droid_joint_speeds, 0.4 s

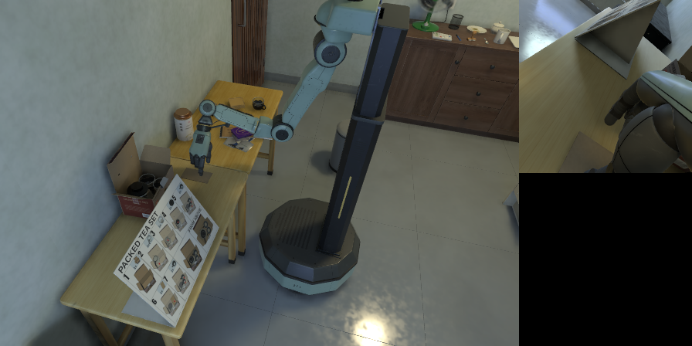R joints -15 16 95 37 -100 -69, 516 244 792, 0 0 -100, -6 100 0, 45, tips 19 12 149, 20 100 150, 8 53 90, -13 49 79. Torso joints 606. Base. Camera -54 1312 1881, 20 -70 -68, -95 -31 4

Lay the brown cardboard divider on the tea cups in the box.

[0.00, -0.01, -0.03, 0.00, 0.03, -0.02, 0.61, 0.000, 0.000, 0.000, 0.000, 0.000, 0.000, 0.000, 0.000, 0.000, 0.000, 0.000, 0.000, 0.000, 0.000, 0.000, 0.000]
